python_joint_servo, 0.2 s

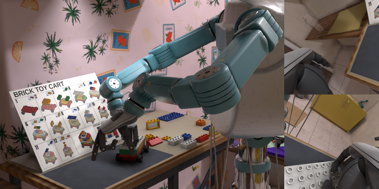R joints 67 7 -87 55 105 -68 -82, 437 11 65, -2 -4 -100, -51 86 -3, 16, tips 17 25 107, 17 66 108, 6 45 63. L joints 56 58 -76 119 27 -78 85, 461 280 137, 0 0 -100, -94 -34 0, 72, tips 15 13 123, 15 -105 124, 6 -44 76. Torso joints 383. Base. Camera 309 1406 585, 6 -97 -23, -100 -5 -2
right.servo_j([1.177, 0.122, -1.525, 0.953, 1.838, -1.188, -1.436])
right.gripper.move(0.016)
right.move_thumb(0.017, 0.025, 0.107)
right.move_index(0.017, 0.066, 0.108)
right.move_middle(0.006, 0.045, 0.063)
left.servo_j([0.985, 1.014, -1.319, 2.071, 0.473, -1.369, 1.488])
left.gripper.move(0.072)
left.move_thumb(0.015, 0.013, 0.123)
left.move_index(0.015, -0.105, 0.124)
left.move_middle(0.006, -0.044, 0.076)
torso.move(0.383)
base.move(0.000, 0.000, 0.000)

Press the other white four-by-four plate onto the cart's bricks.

right.servo_j([1.175, 0.122, -1.525, 0.954, 1.837, -1.186, -1.436])
right.gripper.move(0.000)
right.move_thumb(0.018, 0.031, 0.105)
right.move_index(0.018, 0.061, 0.106)
left.move_thumb(0.015, 0.012, 0.123)
left.move_middle(0.006, -0.044, 0.074)
